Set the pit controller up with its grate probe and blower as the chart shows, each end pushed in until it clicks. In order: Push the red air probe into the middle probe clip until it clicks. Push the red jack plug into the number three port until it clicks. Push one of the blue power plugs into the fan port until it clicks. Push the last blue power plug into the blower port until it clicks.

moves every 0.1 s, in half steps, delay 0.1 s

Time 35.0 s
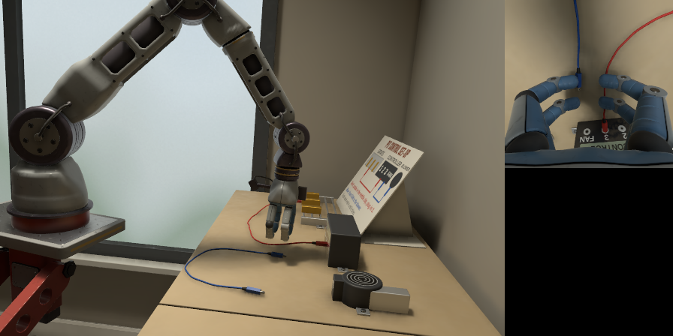C511 R519586499497600501524500597026t518479631i518521630m482521631r482479631e462449491

R471506485499506498500
R480506490499504498500
R490502494
hold
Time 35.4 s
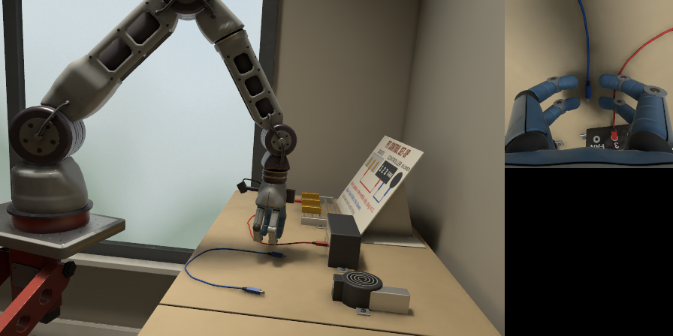C511 R514587497499600500527500596026t518479631i518521630m482521631r482479631e460447490

hold
R500500500
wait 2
R504518500500502500500
R506538499
R506550499500502500500
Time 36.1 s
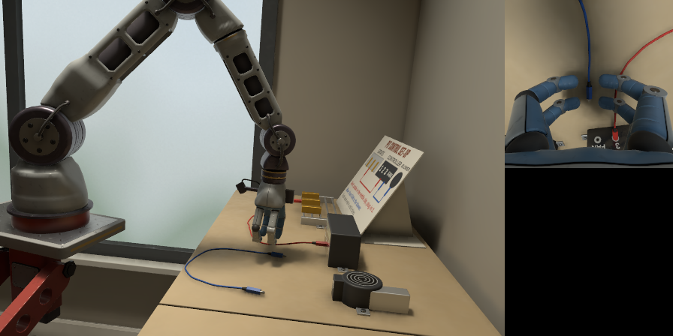C511 R514588497499600500528500596026t518479631i518521630m482521631r482479631e460448490

R504544500500502500500
R504534500
R503524501
R500512500
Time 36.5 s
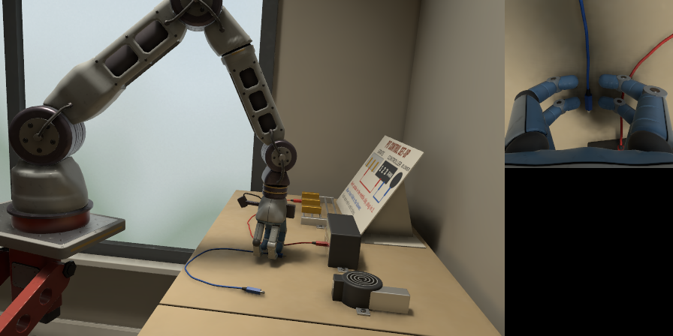C511 R515596497498600500529500596026t518479631i518521630m482521631r482479631e466453491

hold
Rm500500501
Rr500500501
Rt501500500
Rt500503500i500497500m500497501r500503501
Rt500505500i500495500m500496501r500504501
Rm500496501r500504501
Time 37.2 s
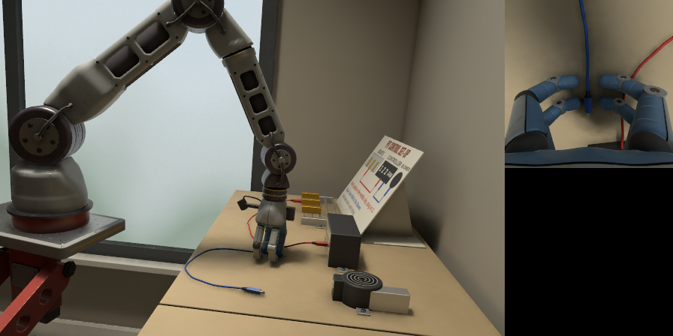C511 R515597497499600500529500596023t518480630i518520630m482520630r482480630e467454491

Rt500503500i500495500m500496501r500504501
Rt500502500i500495500m500496500r500504500
Rt500503500i500495500m500496500r500504500
Rt500503500i500495500m500496500r500504500
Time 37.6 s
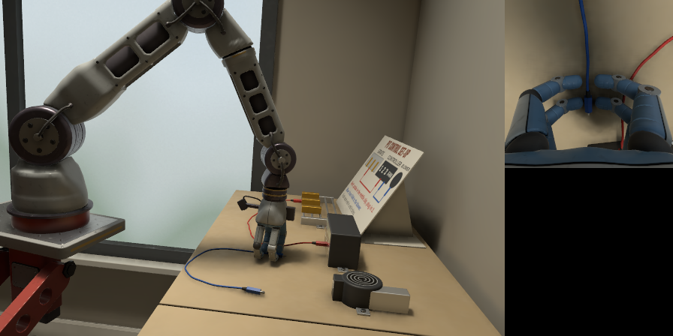C511 R516597497499600500529500596013t518485630i518514630m482516630r482484630e467454491

Rt500503500i500496500m500496501r500504501
Rt500503500i500496500m500496501r500504501
Rt500503500i500496500m500496501r500504501
Rt500504501i500496501m500501501r500499501
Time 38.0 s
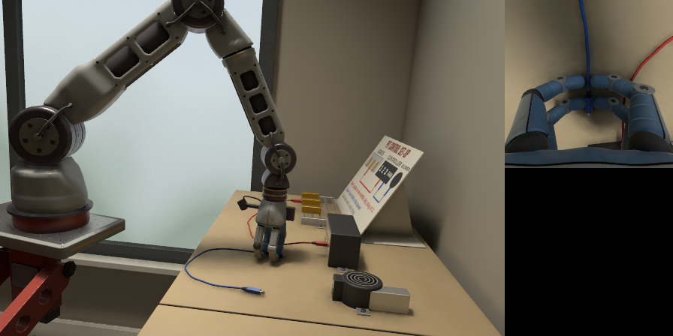C511 R515597497499600500529500596004t518488630i518509630m482512630r482487630e467454491

Rt500504500i500496500
Rt500504500i500495500
Rt500504500i500495500
Rt500505500i500494500
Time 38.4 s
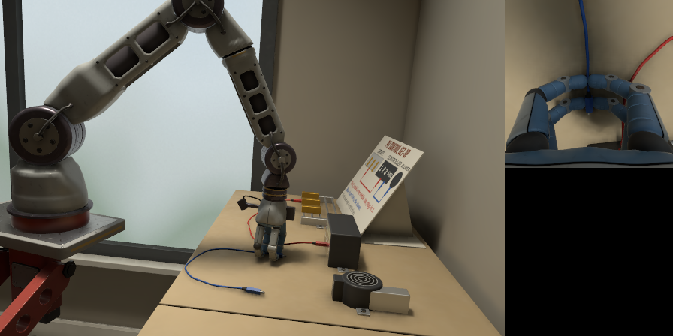C511 R515597497499600500529500596000t518491631i518506631m482512630r482487630e467454491

Rt500509494i500486491m500487493r500514493
Rt500517486i500474478m500474481r500526481
Rt500524478i500467465m500467470r500533470
R500500500t500522480i500468468m500469473r500532472
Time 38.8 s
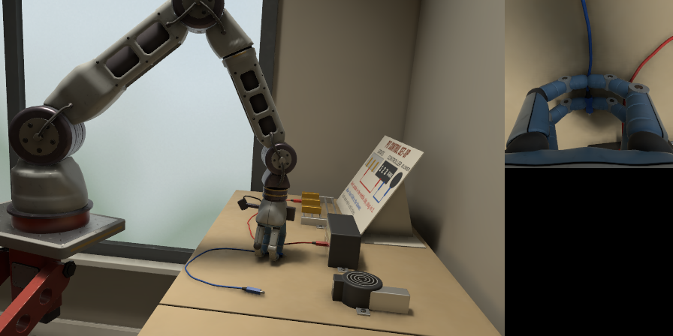C511 R515598497498600500529500596000t518493630i518505630m482510629r482489629e467454491

R500490500t501521482i500470471m500469475r500531474
R500480500t501520483m500470477
R500474500t501521482i500469470m500470476
R500472500
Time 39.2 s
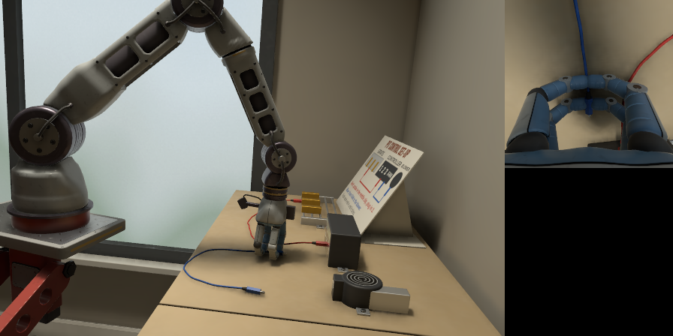C511 R515596497498600500529500596000t518494630i518504630m482509627r482490628e466453491

R500474500
R500480500
R500488500
hold
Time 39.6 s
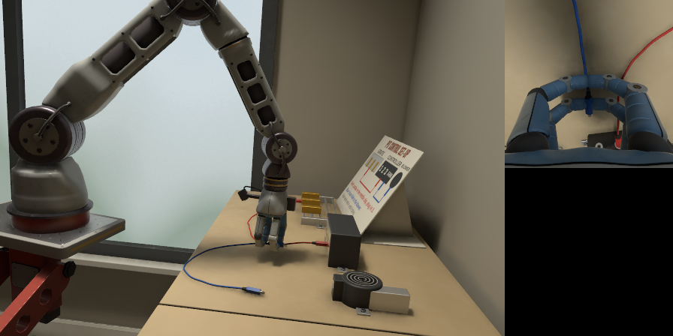C511 R515591497498600500529500596000t519494630i518504630m482509627r482490628e463450490

hold
hold
R506498499507498501500i500469469
R513498498513494500500
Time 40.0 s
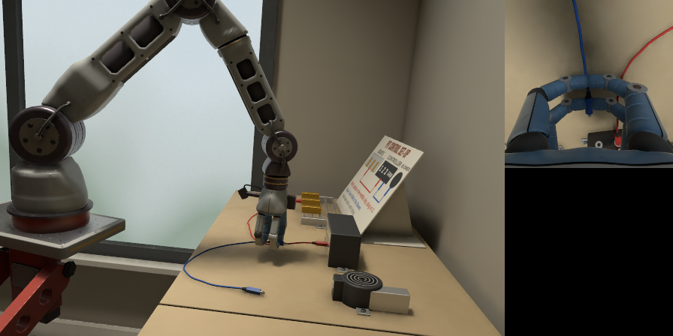C511 R516590497498600502528499596000t519494630i518504630m482509627r482490628e463450490

R520498495520490499500
R524498495524488499500
R528498493529486499500
R530498494531486500500
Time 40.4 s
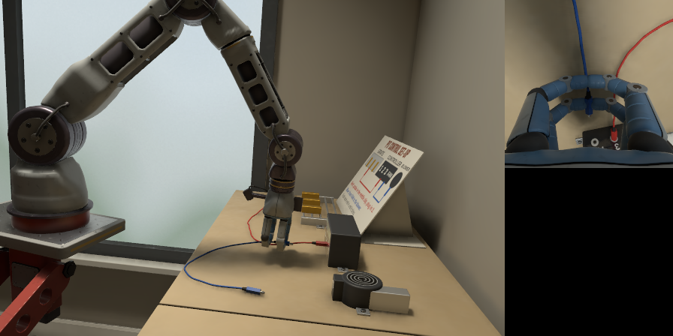C511 R520590496498599517521484596000t519494630i518504630m482509627r482490628e465452484

R528498493531486500500
R530498492529486499500
R535500494520490499500
R539504494511494499500
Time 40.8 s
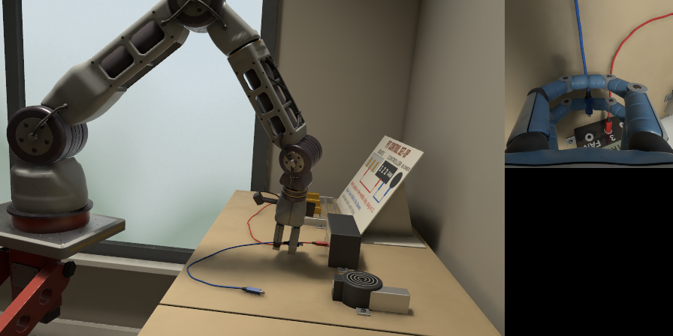C511 R526589495496594534513466593000t519494630i518504630m482509627r482490628e469457477

R540506496506496499500
R539508494
R531506496
R521506498
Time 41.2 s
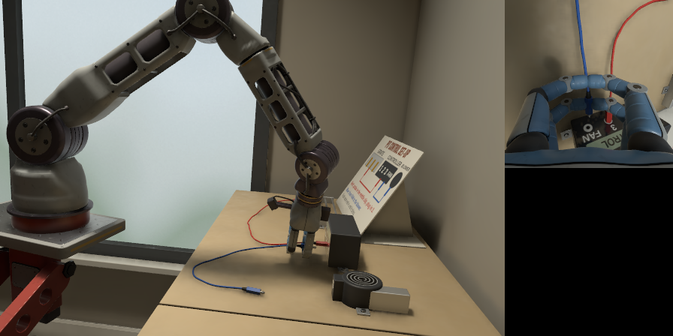C511 R533590494495593537511464593000t519494630i518504630m482509627r482490628e473461476

R511502499
hold
hold
hold
hold
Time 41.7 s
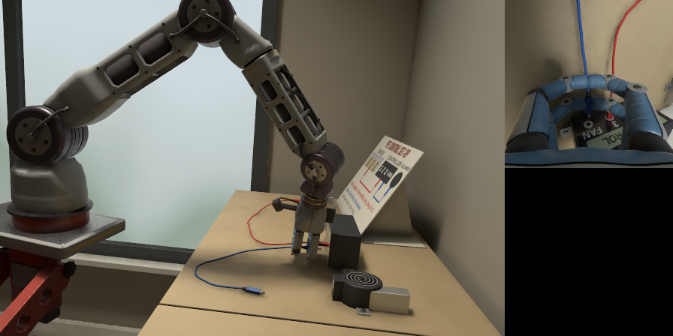C511 R535591494496593537511464593000t519494630i518504630m482509627r482490628e474462476

hold
R505500497498502501500
R509500496
R513500494
R512500497
R514500497499500498500
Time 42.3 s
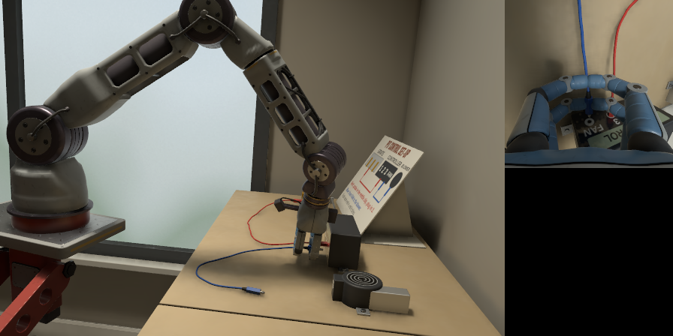C511 R537591493495593536512464593000t519494630i518504630m482509627r482490628e475464476

R513500500
R514500497
R514500497
R514500497
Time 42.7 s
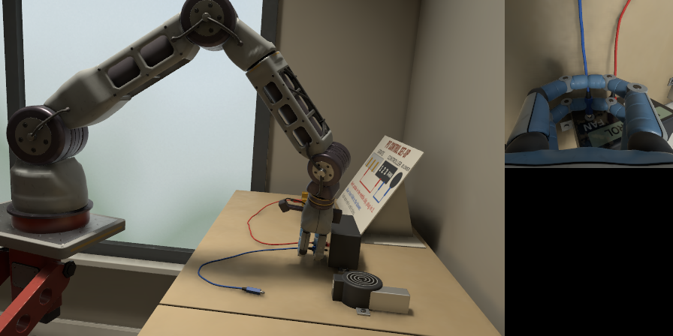C511 R539591493496593536511465593000t519494630i518504630m482510627r482490628e476464476

R515500499500500500500
R517500498
R521498497
R521498497
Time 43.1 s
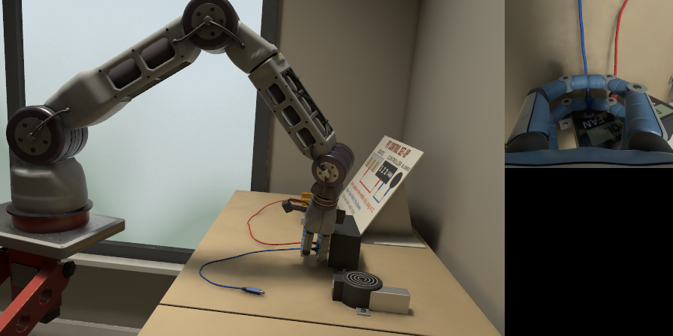C511 R541591493495593536511465593000t519494630i518504630m482509627r482490628e477466476

hold
R514498497
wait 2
R508498498
R502498499
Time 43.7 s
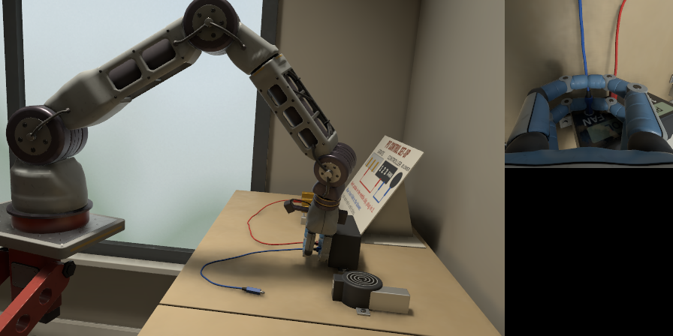C511 R542591493496593536511465593000t519494630i518504630m482510627r482490628e477466476

R499498498
R497498499
hold
hold
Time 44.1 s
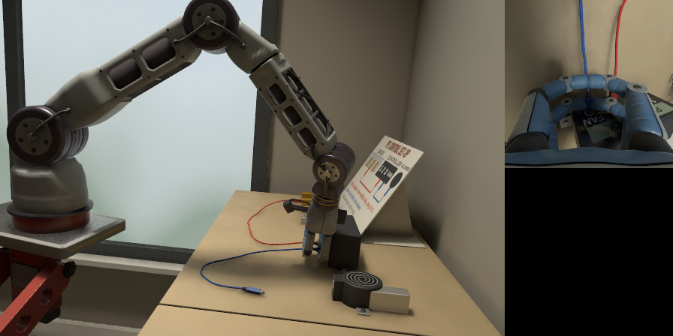C511 R542591493496593536511465593000t519494630i518504630m482510627r482490628e477466476

R499500498r500531475
Rt500514488i500478480m500478485r500523483
Rt500498497i500498494m500495497r500505496
Rt500487501i500515500m500509502r500491501
Rt500485502i500518501m500512503r500489502
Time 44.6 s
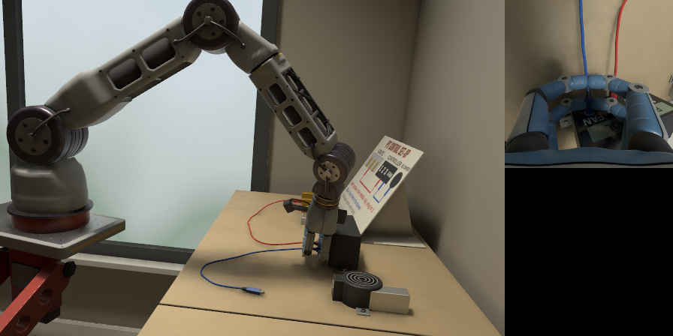C511 R542591493496593536511465593002t519489628i518507628m482512628r482488629e477466476

Rt500487502i500517503m500512503r500489502
Rt500495501i500508502m500507502r500494502
Rt499500500i500502500m500501500r500499500
Rt500502500i500499500
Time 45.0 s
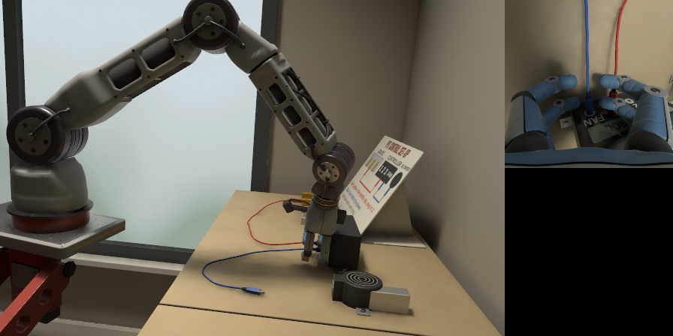C511 R541591493496593536511465593029t519477631i518522631m482522631r482478631e477466476

Rt500501500r500501500
hold
hold
R494482492
R482464482
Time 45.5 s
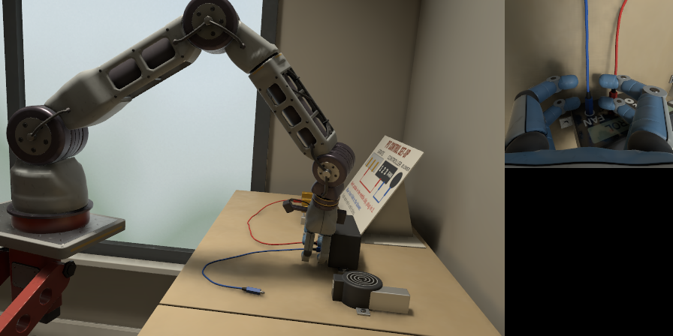C511 R541591493496593536511465593026t518479631i518521631m482521631r482479631e477466476

R456458473494502501500
R429472468489506501500
R409486455485508501500
R406498439482508500500
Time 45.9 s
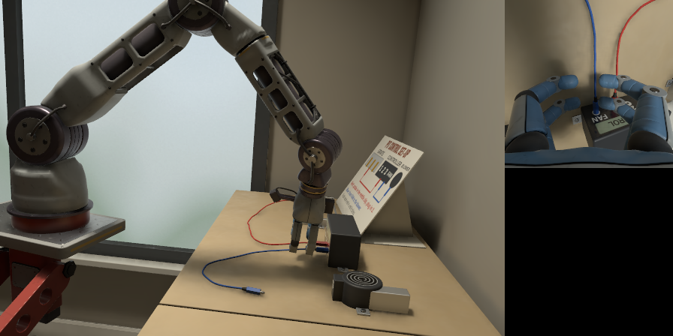C511 R529584486497595530515470594026t518479631i518521631m482521630r482479631e467454474

R411504423479510502500
R421506412476512501500
R432506406476512501500
R439506412477510502500
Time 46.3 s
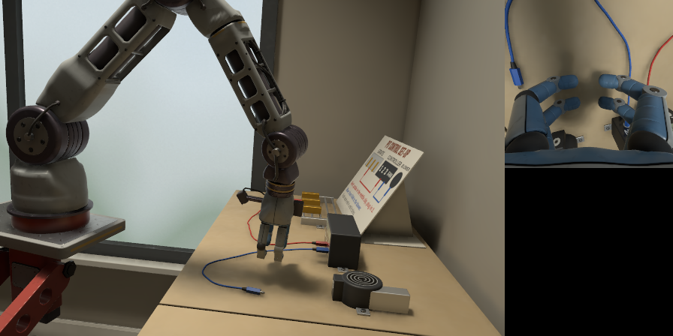C511 R514585471499598518521483596026t518479631i518521631m482521630r482479631e460448470

R447506419479508502500
R454506429483508502500
R463504442487506500500
R471504454489504501500
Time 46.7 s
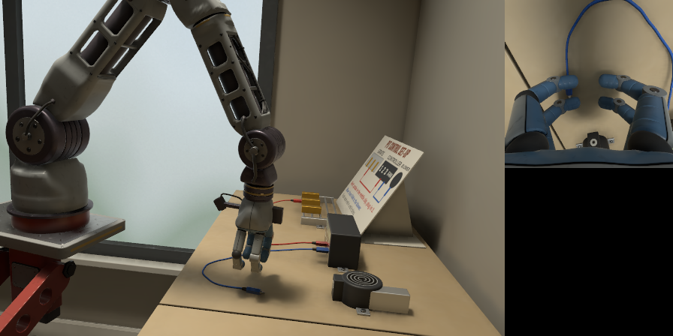C511 R503586454499600505527496596026t518479631i518521631m482521630r482479631e454444465

R479504466489504501500
R486502476
hold
R498500496
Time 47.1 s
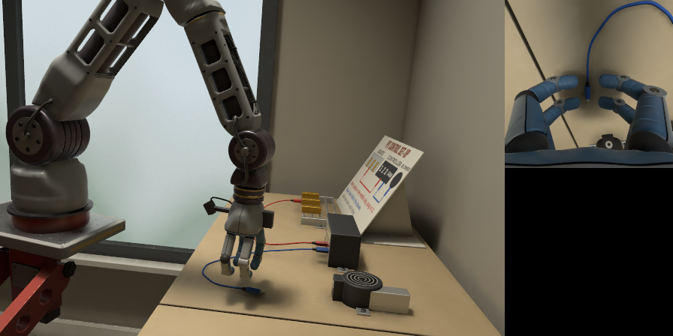C511 R499587449499600500529500596026t518479631i518521631m482521630r482479631e453443463

R500500500
hold
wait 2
R504520498
R507538496
